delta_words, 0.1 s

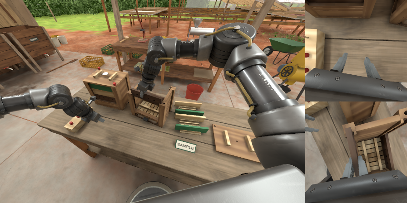R -60 411 469, -27 95 14, 46 0 89, 14. L -350 551 389, 5 94 34, 89 11 -44, 52. Base. Head -11 45. Camera 1478, 0 71 70, 100 0 0

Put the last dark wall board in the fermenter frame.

R right 1 down 29 near 1 tipaway 0 close 14 L right 0 E500500
